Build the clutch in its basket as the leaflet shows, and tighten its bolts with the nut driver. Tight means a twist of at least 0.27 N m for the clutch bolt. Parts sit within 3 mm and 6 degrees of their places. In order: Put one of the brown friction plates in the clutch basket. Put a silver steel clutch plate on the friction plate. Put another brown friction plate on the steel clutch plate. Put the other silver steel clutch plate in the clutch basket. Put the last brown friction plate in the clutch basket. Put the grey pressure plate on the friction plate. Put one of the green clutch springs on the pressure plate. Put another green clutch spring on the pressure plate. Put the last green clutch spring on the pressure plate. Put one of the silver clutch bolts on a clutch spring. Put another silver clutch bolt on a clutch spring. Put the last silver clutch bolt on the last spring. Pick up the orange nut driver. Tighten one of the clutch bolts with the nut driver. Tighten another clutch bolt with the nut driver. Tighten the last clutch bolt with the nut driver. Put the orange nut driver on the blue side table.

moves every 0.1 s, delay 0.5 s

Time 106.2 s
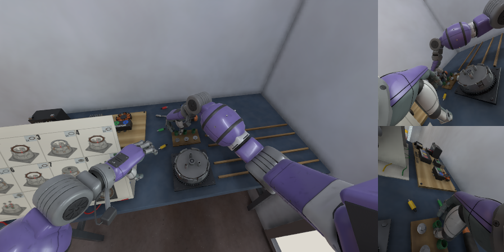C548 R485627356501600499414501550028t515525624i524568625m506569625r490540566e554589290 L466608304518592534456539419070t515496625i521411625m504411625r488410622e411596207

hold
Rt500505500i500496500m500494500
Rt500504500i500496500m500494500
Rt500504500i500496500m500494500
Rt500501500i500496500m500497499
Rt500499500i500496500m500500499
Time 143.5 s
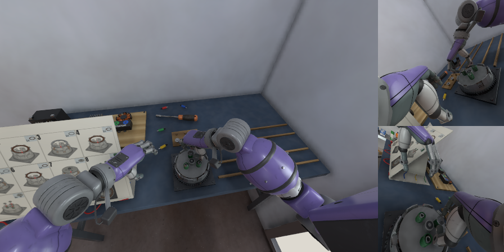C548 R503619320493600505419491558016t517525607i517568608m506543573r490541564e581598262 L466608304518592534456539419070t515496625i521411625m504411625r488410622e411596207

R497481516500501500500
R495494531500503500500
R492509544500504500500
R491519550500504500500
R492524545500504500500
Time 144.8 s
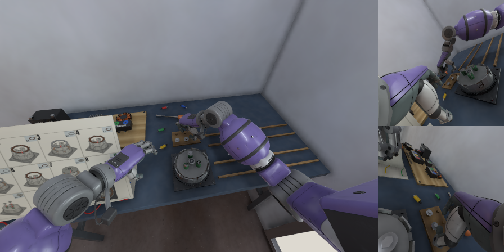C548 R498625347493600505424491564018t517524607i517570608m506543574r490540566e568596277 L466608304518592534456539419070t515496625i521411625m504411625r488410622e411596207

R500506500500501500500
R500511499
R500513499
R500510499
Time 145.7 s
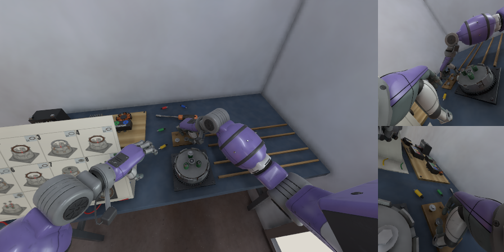C548 R498631348493600506424491565018t517524607i517570608m506543574r490540566e568597275 L466608304518592534456539419070t515496625i521411625m504411625r488410622e411596207

hold
Ri501495500
Ri501495500
Rt501501500i501495500
Rt500502500i500495500
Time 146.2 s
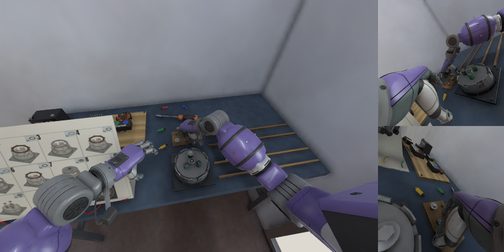C548 R498632348493600506424491565016t517525607i517569608m506543574r490540566e567598275 L466608304518592534456539419070t515496625i521411625m504411625r488410622e411596207

Rt500500499i500499500
Rt500501499i500498499r500500499
Rt500503498i500497498m500500497r500500497
hold
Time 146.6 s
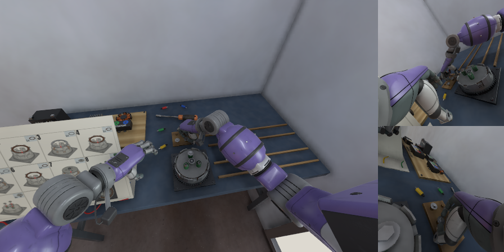C548 R498632348493600506424491565009t517529607i518562608m506543574r490540566e567598275 L466608304518592534456539419070t515496625i521411625m504411625r488410622e411596207

Rt500503499i501495498m500500497r500500497
Rm500500497r500500497
Rm500500497
Rm500500497r500501498
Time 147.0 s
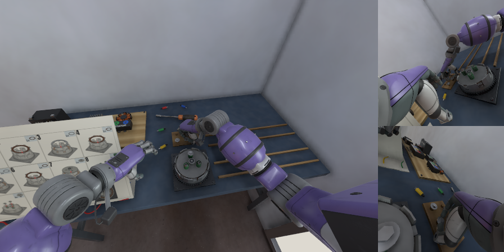C548 R498632348493600506424491565008t517530606i518562608m506543573r490540565e567598275 L466608304518592534456539419070t515496625i521411625m504411625r488410622e411596207

hold
R499499500m500501498r500501498
R499495500
R499492500
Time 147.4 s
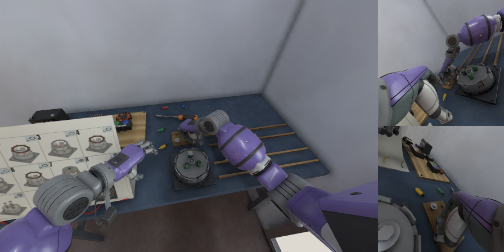C548 R498632348493600506424491565007t517531606i518562608m507543569r490540561e567598275 L466608304518592534456539419070t515496625i521411625m504411625r488410622e411596207

R500490499
R500486497i501493497m500500499r500501499
R500481494
R500475491m500501498r500501498
R501471488
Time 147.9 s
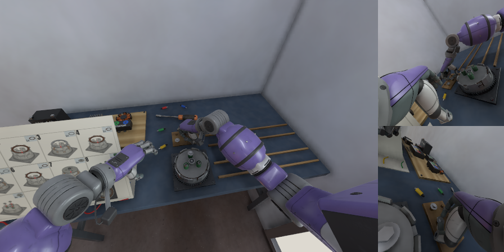C548 R498631348494600506424491565007t517531606i518562608m506544566r490542559e568597275 L466608304518592534456539419070t515496625i521411625m504411625r488410622e411596207

R501471483
R501475478499499500500
R500481471499498500500e506503491
R501488465500497500500
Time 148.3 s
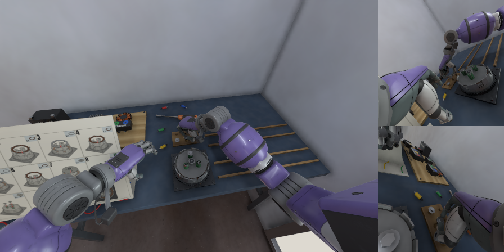C548 R498625346493600506424491565007t518531606i518562609m507544565r490542558e569597276 L466608304518592534456539419070t515496625i521411625m504411625r488410622e411596207

R501493459500497500500
R501498456499496500500
R501501458499496500500
R501503460499496500500
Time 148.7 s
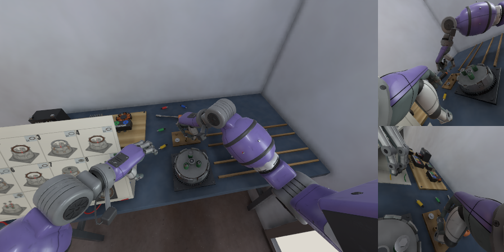C548 R498613338493600506424491564008t518531606i518562609m506545564r490543556e571596274 L466608304518592534456539419070t515496625i521411625m504411625r488410622e411596207

R500505467500497500500
R500510479
R500510490
R500506497499499500500
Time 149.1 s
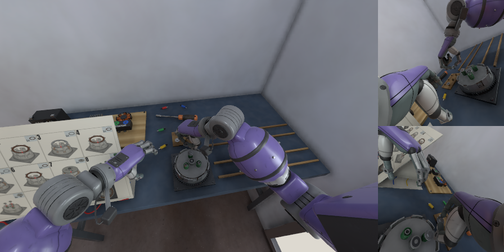C548 R498611322493600506421491561008t518531606i518562609m506545564r490543556e576599266 L466608304519592534456539419070t515496625i521411625m504411625r488410622e411596207

hold
hold
hold
hold
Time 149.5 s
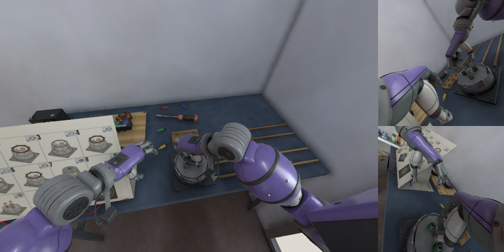C548 R499614310493600506419491558008t518531606i518562609m506545564r490543556e580600259 L466608304518592534456539419070t515496625i521411625m504411625r488410622e411596207

Rt499502499i501493495m500500499
hold
hold
R500504499
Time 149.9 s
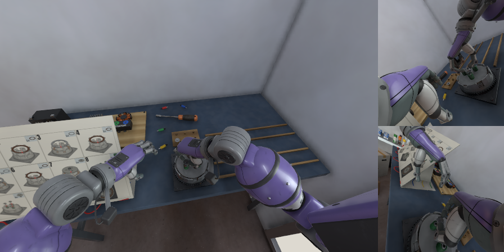C548 R499615309492600505419491557008t518531606i518562609m506545564r490543556e580600259 L466608304518592534456539419070t515496625i521411625m504411625r488410622e411596207

R500507499
R500508499
R500506500
R500504500
hold
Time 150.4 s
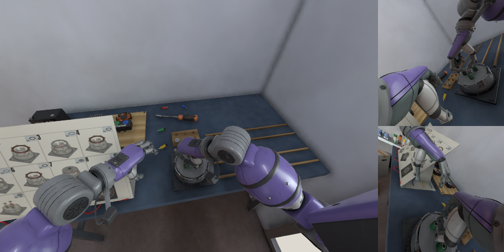C548 R499615309492600505419491557008t517530607i518561608m507545563r490543556e580600258 L466608304518592534456539419070t515496625i521411625m504411625r488410622e411596207

hold
hold
R500502499
hold
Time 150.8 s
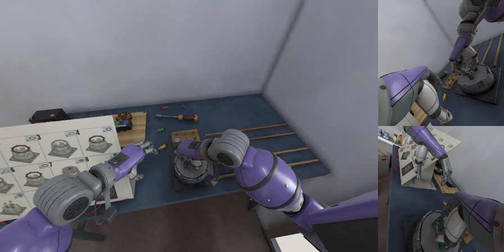C548 R498617309492600505419491557008t517530607i518562607m507545563r490543556e580600257 L466608304518592534456539419070t515496625i521411625m504411625r488410622e411596207

R500502500
hold
hold
Rt501503498i500498501m500500501
Rt501502499
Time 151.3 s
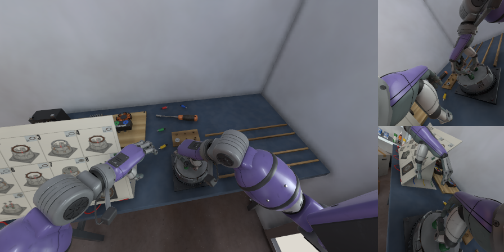C548 R498618309492600505419491557008t517530607i518562607m507545563r490543556e580600257 L466608304518592534456539419070t515496625i521411625m504411625r488410622e411596207

Rt500501500i500499500
Rt500499500i500500499m500500499
Rt500498500i500501499m500500499
Rt500497501i500502499
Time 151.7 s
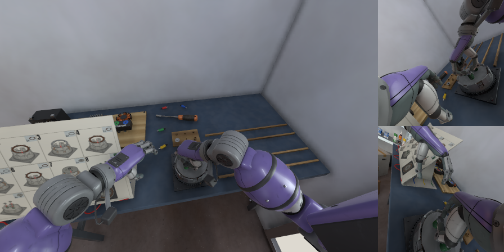C548 R498618309493600505419491557006t517531606i519558606m507545563r490543556e580600257 L466608304518592534456539419070t515496625i521411625m504411625r488410622e411596207

Rt500497500i500503500
Rt500495500i499507500m500499504r500499504
Ri499507501m500499506r500499505
Rt500498499i499505501m500500506r500499505
Rm500500506r500499505
Ri500501501m500499505r500499504
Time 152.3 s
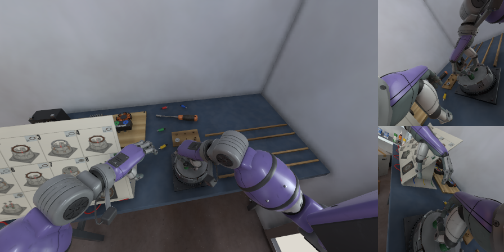C548 R498618309492600505419491557008t517529608i518560606m507545563r490543556e580600257 L466608304518592534456539419070t515496625i521411625m504411625r488410622e411596207

Rm500499504r500499503
hold
Rr500500501
hold
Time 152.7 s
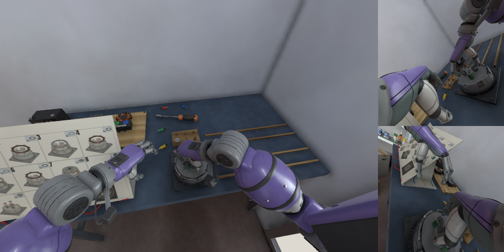C548 R498618309492600505419491557016t517525607i517567607m507544569r490541562e580600257 L466608304518592534456539419070t515496625i521411625m504411625r488410622e411596207

R500498500t500499500i500502500
R500488500
R499476502501500500500t500499500
R496473513503501501500
R492477527505502501500
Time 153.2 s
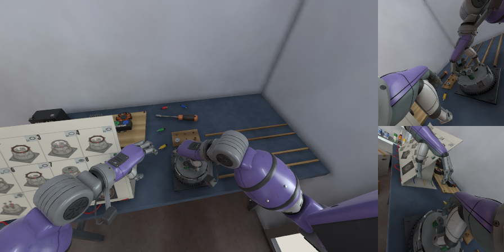C548 R498618309492600505419491557015t517525606i517568608m507543574r490540566e580600257 L466608304518592534456539419070t515496625i521411625m504411625r488410622e411596207

R488488543507502502500
R484500553507502502500
R484517555502503501500
R484528552496504499500e470499522
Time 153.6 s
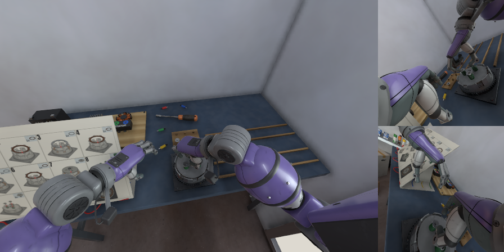C548 R498611311492599507419490558018t517524606i517570608m507543574r490541566e578599262 L466608304518592534456539419070t515496625i521411625m504411625r488410622e411596207

R486534545493504498500
R489534534494504499500
R495530520
R498526509499501500500
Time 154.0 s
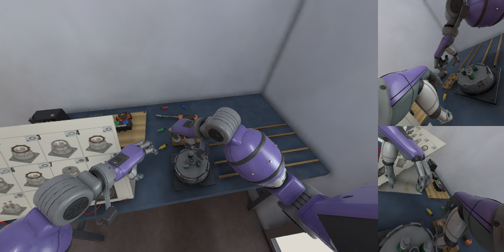C548 R492610331491599514421484559018t517524606i517570608m507543574r490541566e570598272 L466608304518592534456539419070t515496625i521411625m504411625r488410622e411596207

R499517502
R500507500
hold
hold
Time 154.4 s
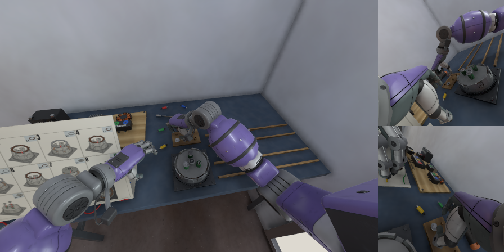C548 R488623345493600506424491564018t517524606i517570608m507543574r490541566e561597278 L466608304518592534456539419070t515496625i521411625m504411625r488410622e411596207

hold
hold
hold
R499505500500500499500
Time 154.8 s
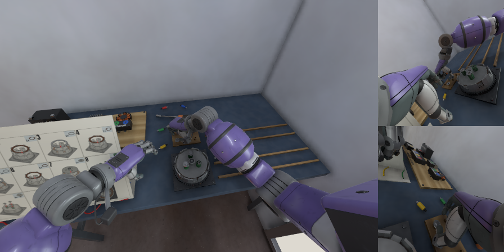C548 R488627346493600506424491564018t517524606i517570608m507543574r490541566e560598277 L466608304518592534456539419070t515496625i521411625m504411625r488410622e411596207

R499510499
R499512499
R500511500
R500506500
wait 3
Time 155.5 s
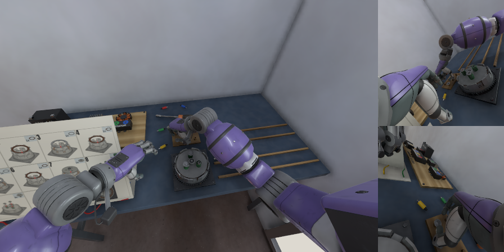C548 R487630346494600506424492564018t517524606i517570608m507543574r490541566e560598276 L466608304518592534456539419070t515496625i521411625m504411625r488410622e411596207

Rt500505500i500495500
hold
Ri500495500
Ri500495500
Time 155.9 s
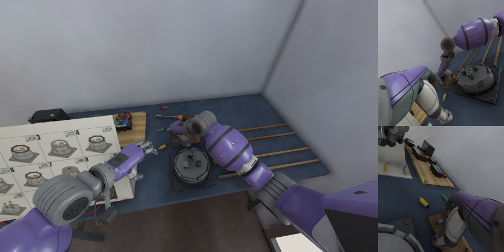C548 R487632346494600506424492564018t517524606i517570608m507543574r490541566e560599276 L466608304518592534456539419070t515496625i521411625m504411625r488410622e411596207

Rt500501500i500495500
Rt501502500i501495500
Rt500502500i500499500
Rt500501499i500498499
Rt500503498i501496497m500500497r500500497
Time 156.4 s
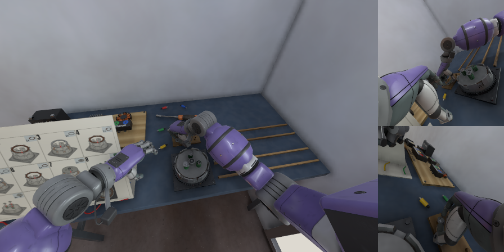C548 R487632346494600506424492564010t517529606i518564608m507543574r490541566e560599276 L466608304518592534456539419070t515496625i521411625m504411625r488410622e411596207

Ri501495497
Rt500504498i501494497m500500497r500500497
Rt500503499m500500497r500500497
Rm500500497
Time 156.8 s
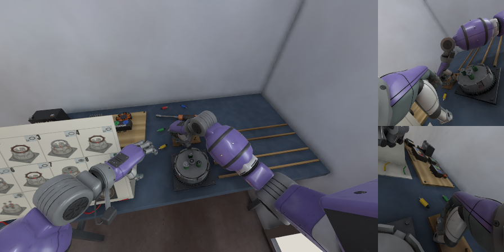C548 R487632346494600506424491564008t517530606i518562608m507543574r490541566e560599276 L466608304518592534456539419070t515496625i521411625m504411625r488410622e411596207

Rm500500497r500500497
hold
R500499500m500500497r500501497
R500495500
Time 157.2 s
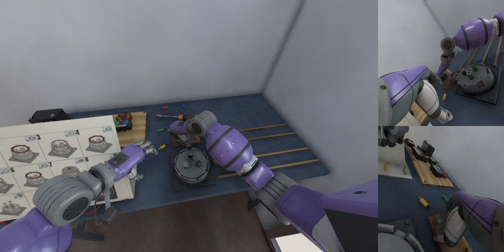C548 R487632346494600506424492564007t518531606i518562608m507543570r490541562e560599276 L466608304518592534456539419070t515496625i521411625m504411625r488410622e411596207

R500491500m500500497r500501498
R500489500
R502485498
R504480494m500501499r500501499
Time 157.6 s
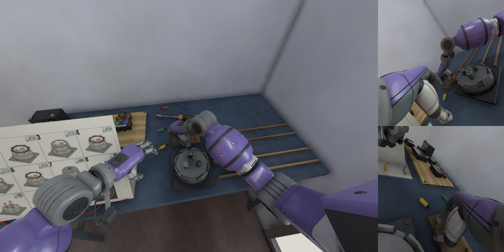C548 R487632346494600506424492564007t518531606i518562608m507543567r490541559e560599276 L466608304518592534456539419070t515496625i521411625m504411625r488410622e411596207

R506474490
R508471488
R511472484500498500500
R514475479500496500500
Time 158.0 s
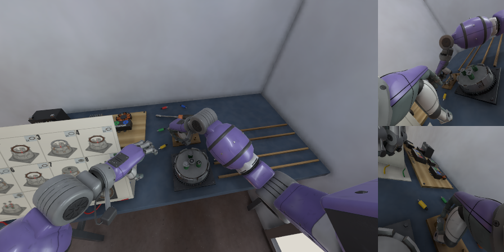C548 R488627345494600506424492564007t518531607i518562608m507543564r490542557e561598277 L466608304518592534456539419070t515496625i521411625m504411625r488410622e411596207

R518482473500493500500
R522490468499490500500
R524496465499488500500
R525500463499486500500
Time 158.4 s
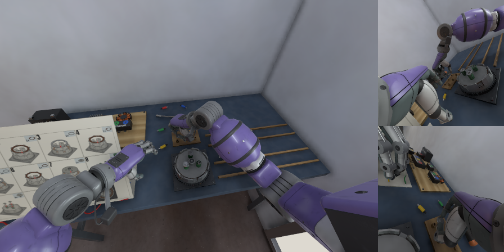C548 R491616341494600506424491564008t518531607i518562608m507544563r490543556e565597277 L466608304519592534456539419070t515496625i521411625m504411625r488410622e411596207

R524502464499486500500
R524502465499487500500
R519505472500490500500e526493478
R512509482500493500500
